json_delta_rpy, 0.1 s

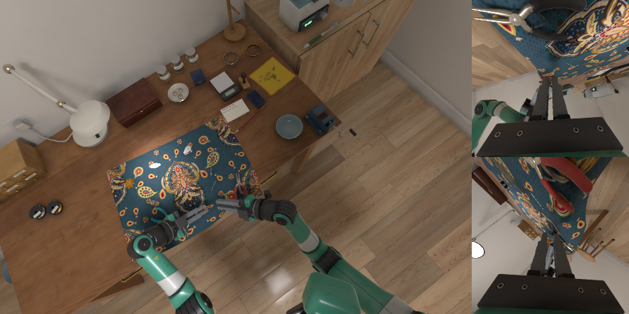R 531 74 800, 57 69 -44, -75 22 -62, 12. L 542 136 807, 15 -75 -64, 98 3 19, 6. Base. Camera 359 4 1697, 32 -7 -95, -47 -88 -10

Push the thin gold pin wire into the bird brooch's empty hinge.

{"right": {"position": {"x": -0.4, "y": 0.1, "z": -0.4}, "rotation": {"roll": -0.3, "pitch": -3.2, "yaw": -0.9}}, "left": {"position": {"x": -0.2, "y": -0.1, "z": 0.1}, "rotation": {"roll": 0.3, "pitch": 1.8, "yaw": 0.4}, "grip": 0.04}}
